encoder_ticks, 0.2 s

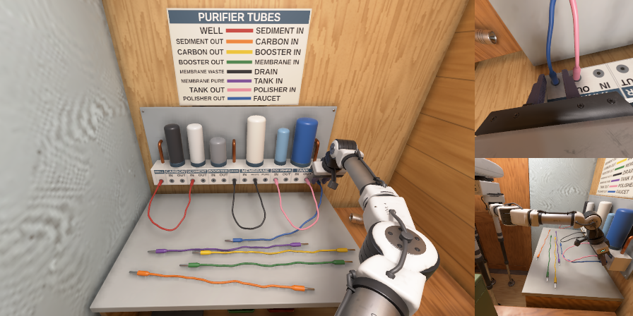R joints 54 95 -89 48 96 -66 -7, 942 -339 149, 48 0 -88, -1 100 -1, 32. Torso joints 660. Base. Head 0 28. Camera 261 0 619, 88 0 -47, 0 -100 0
2659,3133,1038,2590,3144,1300,1965,32,660,0,0,2048,2047,2367

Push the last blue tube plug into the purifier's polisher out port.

2731,3154,1040,2702,3146,1296,2011,32,659,0,0,2048,2049,2368
